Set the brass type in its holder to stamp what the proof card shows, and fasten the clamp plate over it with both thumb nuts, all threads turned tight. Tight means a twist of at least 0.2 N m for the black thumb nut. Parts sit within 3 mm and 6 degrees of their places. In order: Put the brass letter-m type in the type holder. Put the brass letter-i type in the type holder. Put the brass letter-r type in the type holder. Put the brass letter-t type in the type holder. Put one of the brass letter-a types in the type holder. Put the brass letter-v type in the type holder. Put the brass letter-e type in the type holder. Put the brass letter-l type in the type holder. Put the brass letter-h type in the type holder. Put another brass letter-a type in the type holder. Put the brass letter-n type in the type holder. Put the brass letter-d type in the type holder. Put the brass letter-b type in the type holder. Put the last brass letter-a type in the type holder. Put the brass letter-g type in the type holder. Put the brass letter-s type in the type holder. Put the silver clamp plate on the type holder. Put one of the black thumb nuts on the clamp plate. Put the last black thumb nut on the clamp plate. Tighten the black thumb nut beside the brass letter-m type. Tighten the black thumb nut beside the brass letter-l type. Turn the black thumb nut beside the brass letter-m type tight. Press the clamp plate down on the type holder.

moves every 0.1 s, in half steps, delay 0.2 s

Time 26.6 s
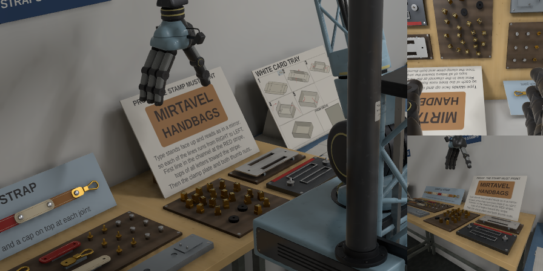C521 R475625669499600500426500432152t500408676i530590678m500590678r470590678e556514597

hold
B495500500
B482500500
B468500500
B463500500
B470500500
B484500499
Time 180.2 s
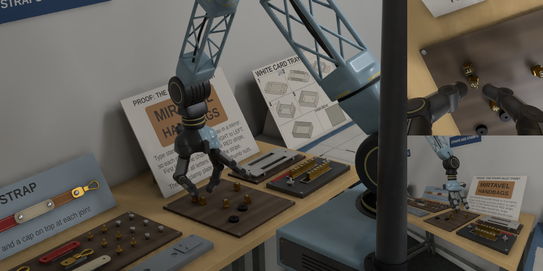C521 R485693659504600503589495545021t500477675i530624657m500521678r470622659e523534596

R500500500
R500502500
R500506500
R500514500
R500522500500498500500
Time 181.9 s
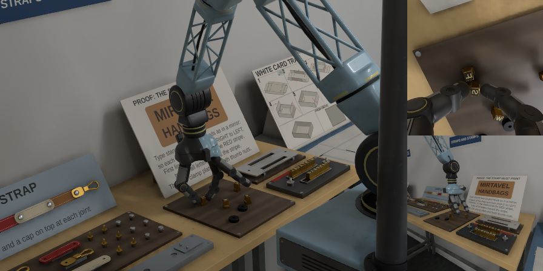C521 R485698659504600503589495546014t500480675i530624657m500517678r470621660e521537598

Rt500504500m500501500
Rt500502499i500499501m500495498
Rt500506497i500495504m500487495r500499501
Rt500509496i500493506m500481492r500495504
R502494501i500493506m500483493r500492506e507496504
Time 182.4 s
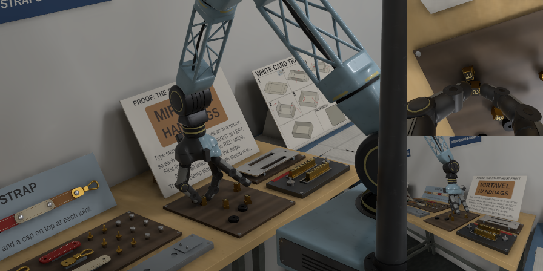C521 R485698659504600503589495546008t500483675i530623659m500514678r470621660e521537598

R502484501t500510496i500492506r500492506e513490500
R502470501i500492506r500492506
R501456498500502500500i500492506r500492505
R511456503500506500500i500492505
R528472511500516500500
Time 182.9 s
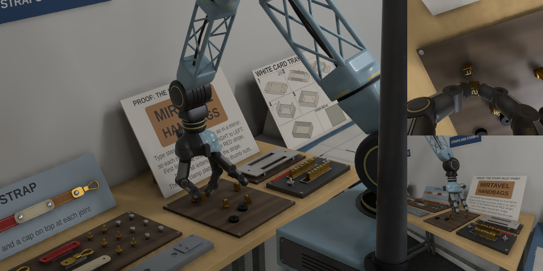C521 R486692658504600503589495545007t500483675i530611668m500513677r470609669e524533596

R553490518498530499500i500498501r500495503
R580498526498542499500i500496502r500493503
R605500534500552500500
R626502540500560500500i500495502r500496502
R637504543501562498500i500496502r500495502
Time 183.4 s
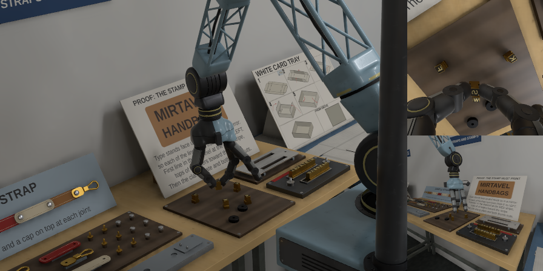C521 R502689664504600501599496517007t500483675i530603673m500513677r470599674e530530597

R642504547501562498500i500495502r500496502
R641502547501562498500
R637502543500562500500i500496502
R624502539500558500500e532506539
R603502533501552498500e525508535
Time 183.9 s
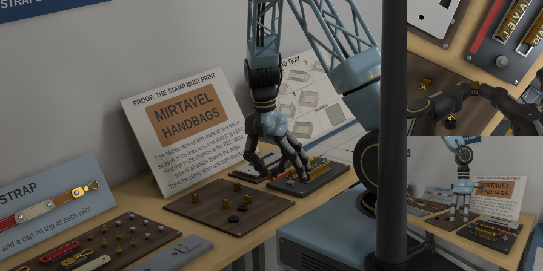C521 R539690676504600498591496460007t500483675i530596676m500513677r470595676e539530606

R574502524499542498500
R547500516501528498500
R527500508501514498500
hold
R502500501
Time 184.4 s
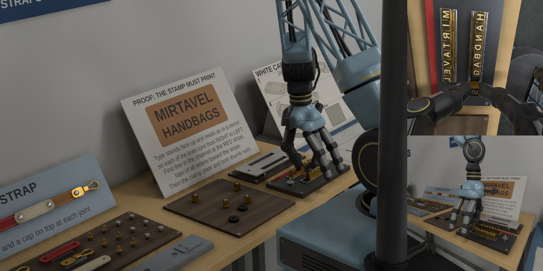C521 R558690682503600497573495432007t500483675i530595676m500513677r470595676e544531612

hold
hold
R498502499
R498508499
R498514499500498500500
R500518500
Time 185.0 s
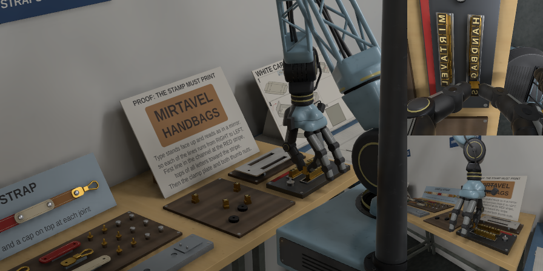C521 R558691682504600497573495432007t500483675i530595676m500513677r470595676e543532613

R502520501
R502520501
R500516500
R500510500
R502506501
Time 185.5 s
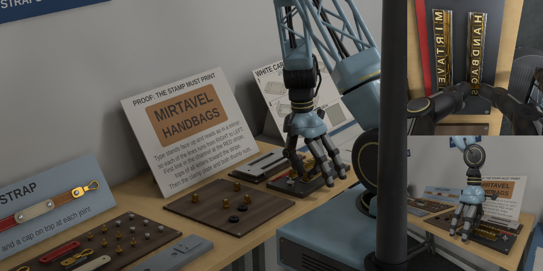C521 R558696682504600497574495432007t500483675i530595676m500513677r470595676e542534616

R501504502
hold
hold
hold
Rt500508497m500488495
Rt500503499m500496499
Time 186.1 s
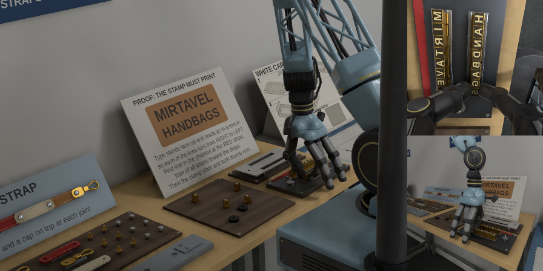C521 R558697683504600497574495432007t500483675i530595676m500513677r470595676e542535617

Rt500499500m500501500
hold
Rt500499500
Rt500499500m500501500
Rt500497500m500503500
Rt500495500m500504500
Rt500497500i500504498r500504498
Ri500516491m500503500r500516491
R500498500i500519489r500520489
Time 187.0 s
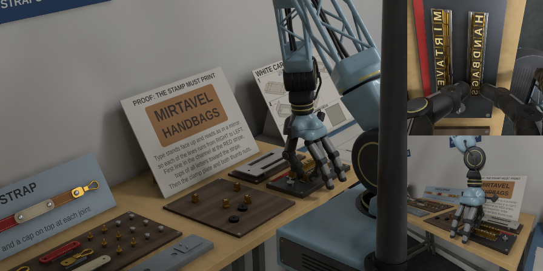C521 R558697683504600497574495432016t500478676i530595676m500518678r470595676e542535617

R500486500t500499500i500518488r500519488
R500474500i500514489m500501500r500514490
R501466498i500510492r500509492
R501470498i500507495r500506495
R500480500
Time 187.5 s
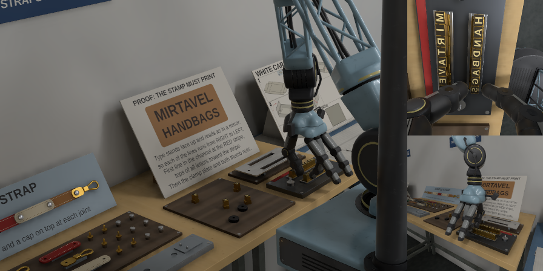C521 R558693683504600497574495432020t500477676i530619661m500520678r470620661e543533614

Ri500501499
hold
hold
hold
Rt500490504i500496503m500510503r500496503
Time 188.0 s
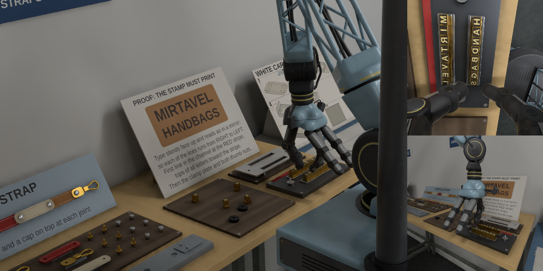C521 R558690683504600497574495432020t500477676i530624657m500521678r470624657e544531612

Rt500467508i500485511m500527505r500485511
Rt500444504i500474517m500551504r500476516
Rt500445498i500473516m500551499r500473516
Rt500458492i500481510m500537495r500480510
Rt500478493i500490505m500523494
Rt500489496m500512497
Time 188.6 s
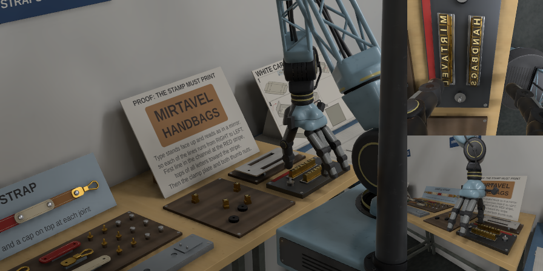C521 R558690683504600497574495432115t500430683i530600673m500568684r470601673e543531612

hold
Rt500500499i500498500m500498499r500497500
R496498505t500505499i500494500m500493500r500494500
R492496512t500508500i500492500m500491500r500492500
R487498521502500501500t500509500i500491500m500491500r500491500
